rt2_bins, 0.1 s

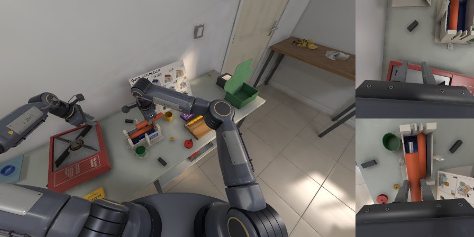R 511 161 988, 10 8 -99, 80 58 13, 27. L 509 457 984, 34 -25 -91, -80 -58 -14, 31. Base. Camera 50 3 1551, 64 0 -77, 0 -100 0

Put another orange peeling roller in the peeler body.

0 125 138 123 128 127 128 206 128 128 128 128 128 128 183 128 128 128
